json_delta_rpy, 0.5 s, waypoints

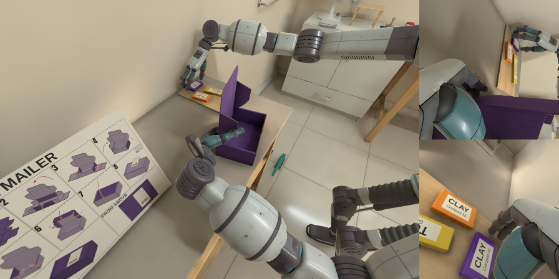R 977 -339 839, 17 -4 -98, 35 94 3, 100, tips 21 -1 153, 30 119 155, 6 119 154. L 718 43 910, -53 -85 1, -67 42 61, 119, tips 22 14 152, 30 -129 154, 6 -130 155. Base. Camera 640 544 1416, 18 -65 -74, -96 -29 2

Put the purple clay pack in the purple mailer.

{"right": {"position": {"x": -0.5, "y": -0.4, "z": -9.6}, "rotation": {"roll": -0.1, "pitch": -0.1, "yaw": 0.0}, "grip": 0.86, "thumb": {"thumb_x": 0.0, "thumb_y": -2.3, "thumb_z": -0.6}, "index": {"index_x": 0.0, "index_y": 0.7, "index_z": 0.0}, "middle": {"middle_x": 0.0, "middle_y": 0.4, "middle_z": -0.5}}, "left": {"position": {"x": 0.2, "y": -0.1, "z": -0.4}, "thumb": {"thumb_x": 0.3, "thumb_y": -0.2, "thumb_z": 0.3}, "index": {"index_x": 0.0, "index_y": -0.4, "index_z": 0.1}, "middle": {"middle_x": 0.1, "middle_y": -0.2, "middle_z": 0.0}}, "base": {"forward": 0.0, "left": 0.1, "turn_left": 0.0}}
